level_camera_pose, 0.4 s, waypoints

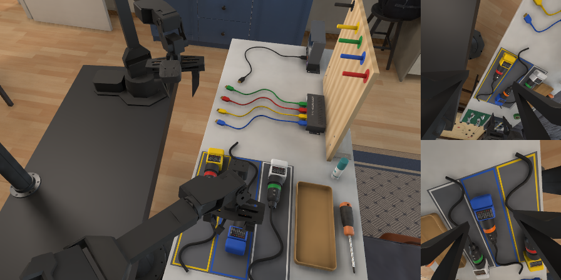R 47 709 300, 2 100 1, -97 2 24, 66. L -86 564 623, 6 99 -15, 100 -6 0, 66. Camera 847, 0 78 63, 100 0 0
R512677325502600501403502524066 L479641406506599485600494500066

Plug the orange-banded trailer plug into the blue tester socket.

R510676324502600501403502524066 L479641406506599485600494500065
